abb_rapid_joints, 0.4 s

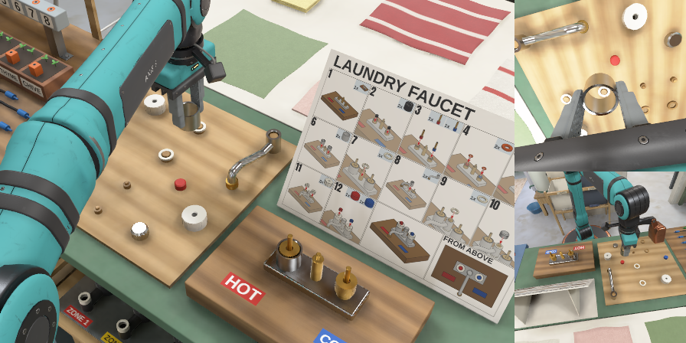R joints -14 2 92 0 86 -68, 664 156 173, 0 0 -100, -99 13 0, 40. Camera 4 -327 873, 61 32 -72, 47 -88 0
MoveAbsJ [-14.4,2.4,91.5,0.3,86.0,-68.1], vmax, fine, tool0;
g_MoveTo 39.6;

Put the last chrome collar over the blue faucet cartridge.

MoveAbsJ [-4.7,-3.2,96.7,-0.1,86.5,-77.7], vmax, fine, tool0;
g_MoveTo 28.6;
